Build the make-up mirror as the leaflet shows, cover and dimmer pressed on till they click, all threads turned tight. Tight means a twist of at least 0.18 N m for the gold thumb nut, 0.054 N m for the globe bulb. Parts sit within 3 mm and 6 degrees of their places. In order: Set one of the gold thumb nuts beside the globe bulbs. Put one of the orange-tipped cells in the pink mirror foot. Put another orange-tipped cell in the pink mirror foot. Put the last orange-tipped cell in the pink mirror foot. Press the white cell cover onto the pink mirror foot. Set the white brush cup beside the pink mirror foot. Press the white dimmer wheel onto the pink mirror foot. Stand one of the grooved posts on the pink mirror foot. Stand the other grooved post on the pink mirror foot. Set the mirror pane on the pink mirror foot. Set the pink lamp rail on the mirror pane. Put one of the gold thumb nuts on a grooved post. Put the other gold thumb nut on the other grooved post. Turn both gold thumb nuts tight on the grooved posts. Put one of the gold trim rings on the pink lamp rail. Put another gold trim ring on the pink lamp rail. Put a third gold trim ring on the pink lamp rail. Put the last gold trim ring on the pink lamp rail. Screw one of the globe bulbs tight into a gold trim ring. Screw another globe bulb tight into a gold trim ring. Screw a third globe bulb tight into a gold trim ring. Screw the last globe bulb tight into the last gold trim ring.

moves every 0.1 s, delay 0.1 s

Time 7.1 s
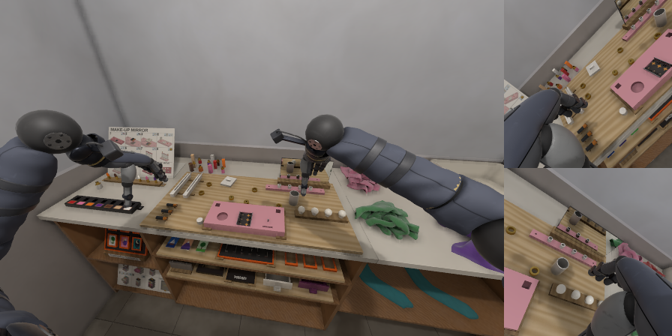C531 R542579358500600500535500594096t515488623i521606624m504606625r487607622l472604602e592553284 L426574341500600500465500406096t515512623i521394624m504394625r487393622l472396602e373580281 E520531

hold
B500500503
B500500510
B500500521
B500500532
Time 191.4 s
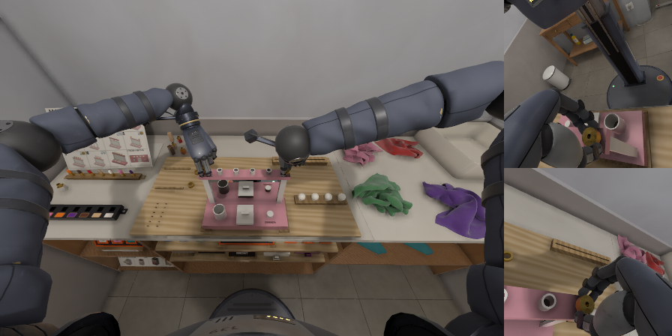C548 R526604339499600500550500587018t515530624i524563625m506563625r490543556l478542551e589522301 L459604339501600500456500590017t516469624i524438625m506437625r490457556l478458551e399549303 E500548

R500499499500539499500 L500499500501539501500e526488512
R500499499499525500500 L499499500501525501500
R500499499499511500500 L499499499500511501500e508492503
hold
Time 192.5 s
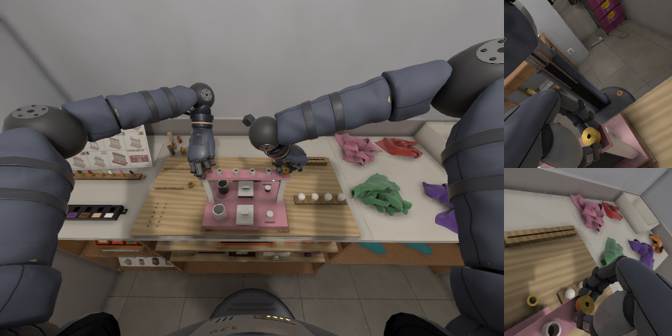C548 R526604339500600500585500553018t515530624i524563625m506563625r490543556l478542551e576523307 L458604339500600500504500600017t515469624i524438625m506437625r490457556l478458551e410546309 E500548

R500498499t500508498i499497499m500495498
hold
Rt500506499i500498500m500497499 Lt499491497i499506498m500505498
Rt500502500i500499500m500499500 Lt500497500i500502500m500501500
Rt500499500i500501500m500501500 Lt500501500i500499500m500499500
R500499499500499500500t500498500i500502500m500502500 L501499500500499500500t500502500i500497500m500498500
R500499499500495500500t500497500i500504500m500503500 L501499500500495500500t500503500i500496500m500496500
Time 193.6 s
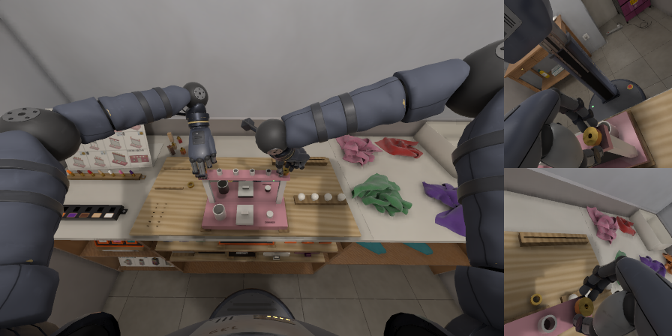C548 R526604339500600500569500573026t515526625i524567625m506567626r490543556l478542551e580522305 L458604339500600500478500598026t515474624i525433626m506433625r490457556l478458551e406546307 E500548

R500499499500449500500r500500501 L500499499500449499500i499500500r500501506l501502505
R500500499500448501500e546505475 L500499500500448499500l500500503e461497471
R501501499500448501500r500500502l501498502 L500500500500447499500r500500504l500500503
R501499499501450501500i500501500m500500499l500499503e535506475 L500500499501450500500e467493468
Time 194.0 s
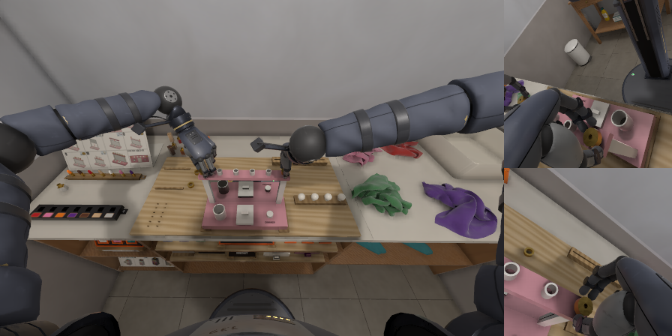C548 R526604339500600499502501600027t515526625i524567625m506568626r490543557l478542552e598522297 L459604339499600500418499557027t515474624i524432626m506432625r490459562l478460556e391546298 E500548

R501499499501457501500r500497504l501497504e520497481 L500500499501458500500r500500502l501500501
R500500500500465501500r500499503l501498503 L500499499501466499500l501500501
R500500501500470500500i500501500l501499503 L499500500500470499500
R500500502500472500500r500500502e507505496 L499500501500471499500r500501501l500501501e491485485
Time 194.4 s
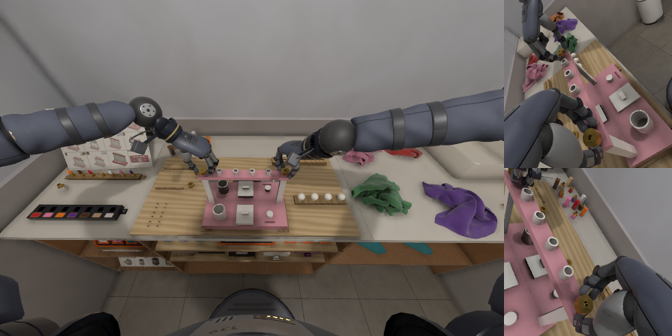C548 R526604338500600500441500581027t515526625i524567625m506568625r490540561l479538556e607522289 L459604339499600500400499497027t515474624i524432626m506432625r490459565l478460558e380543287 E500548

R500499501500472500500r500500502e512522499 L500500500500472500500
R501500500500472500500r500500502l500500502e516535501 L501499499500472500500
R502500499500472501500r500500502e514543503 L501499500500472500500l501500501
R501500500500470501500r500500502e507541506 L501500500500471500500
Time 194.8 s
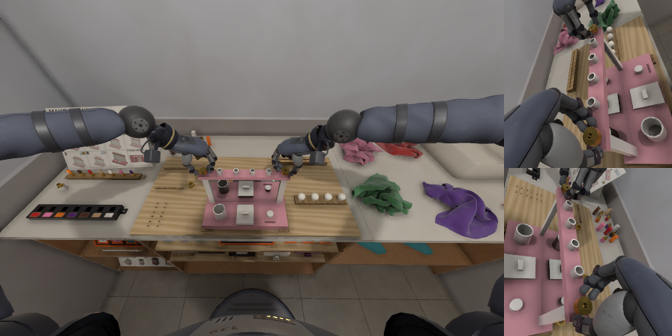C548 R526603339500600500414500551028t515526625i524568625m506568625r490541563l479539558e612530288 L459604339500600500410500457027t515474624i524432626m506432625r490460566l478461559e377536281 E500548

R500500500500469500500e501540509 L500501499500470500500e500496498
R499500500501468500500r500499501e495536511 L500500500500469500500e497512501
R500501500501465500500 L499500501500465500500e498521506
R500501500500460500500 L499500501500459500500e504523513
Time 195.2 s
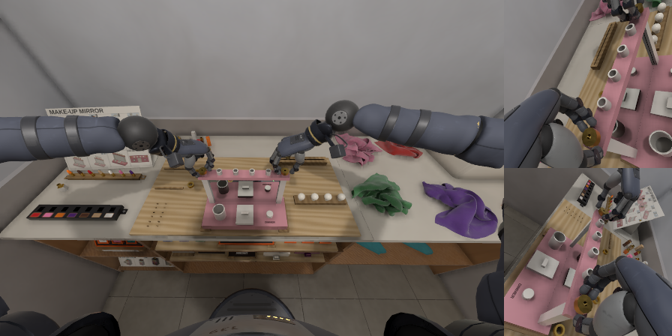C548 R526603339500600500400500509028t515526625i524568625m506568625r490541565l478538559e613547292 L459604339499600500436500423027t515474624i524432626m506432625r490460566l479461560e376534280 E500548

R500500501500455500500 L500499501501454500500
R500500501500451500500 L501500501501451500500
R501500501501448499500 L501499501500449500500
R501501500501447499500e457496525 L501500501500447500500e540494537
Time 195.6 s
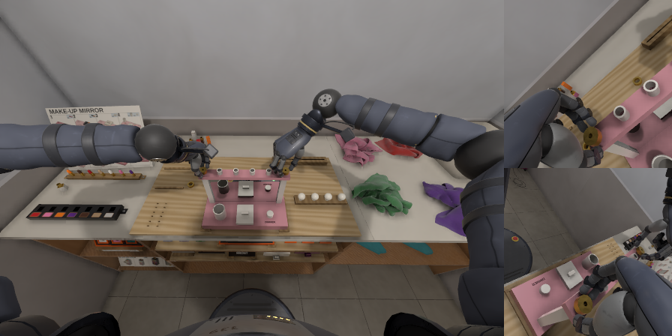C548 R526603339499600500415499447028t515526625i524568625m506568625r490540566l478538559e602552301 L459603339500600500496500400027t515474624i524432626m506432625r490460566l479461560e382540288 E500548

R500500500500448499500 L500500500500447500500e546491535
R500499500500448499500 L500500499500447501500e545492531
R500500500501450499500e462487514 L500500499499450501500e544485524
R500500501501458499500e468476509 L501500500499458501500e539479516
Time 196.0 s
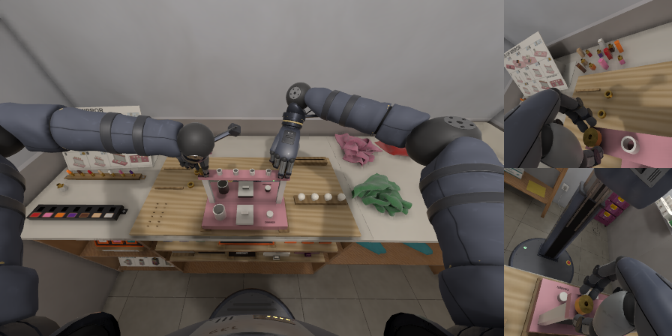C548 R526604338499600500476499403028t515526625i524568625m506568625r490540566l478538559e585551310 L458604339501600501567500426027t515474624i524432626m506432625r490460566l479461560e399537302 E500548

R501499501501469499500e477478505 L500499500500468501500e529480509
R501499500500483499500 L500499499500483500500
hold
hold
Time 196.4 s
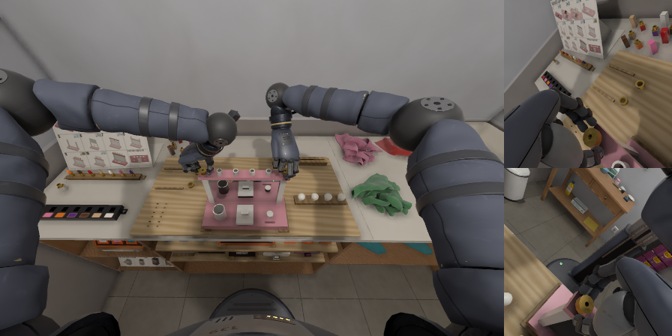C548 R526604339499600500522500402028t515526625i524568625m506568625r490540566l478538559e575544313 L459604339500600501593501464027t515474624i524432626m506432625r490460566l479461560e410531307 E500548

hold
hold
hold
R500501499
hold
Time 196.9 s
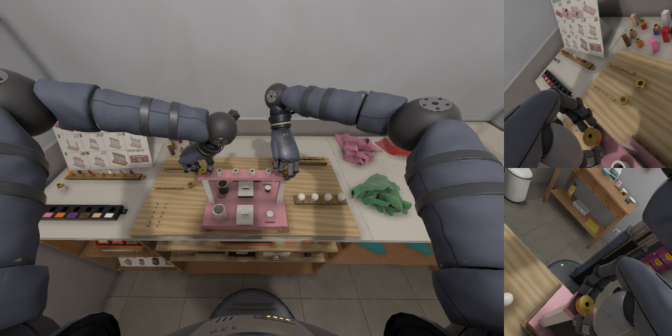C548 R527604339500600500523500403028t515526625i524568625m506568625r490540566l478538559e575544313 L459604339500600500593500464027t515474624i524432626m506432625r490460566l479461560e410531307 E500548

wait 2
Rt500506500i500496500m501496500 Lt500495500i500506500m500505500
hold
Rt500506500i500496500m500495500 Lt500495500i500506500m500505500
R500500500500501500500t500500499i500496500m499500500 Lt500499500i500501500m500501500
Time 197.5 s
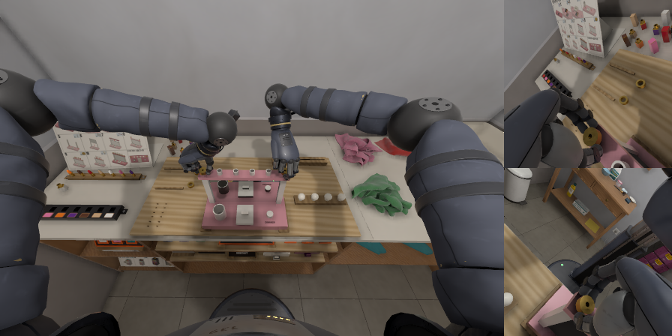C548 R527604339500600500522500403021t515529625i524565625m507566625r490540566l478538559e575544313 L459604339500600500593500464021t515471624i524436626m506436626r490460566l479461560e410531307 E500548

R500500500500502500500t500503499i500501500m500499499 L500500500500501500500t500494498i500503499m500503498r500500499l500500499
R500500500500505500500t501509497i500498499m500496498r500501499l500501499 L500500500500505500500t501488496i499505498m500505497r500500497l500500497
R500500500501516500500t501514497i499496499m500494498r500500497l501500497 L500500500500517500500t501486496i499507498m500507497
R500500499501530500500t501510497i499497499l501501497e518501495 L500500499500530500500i499506498r500500497l501500497e483493489
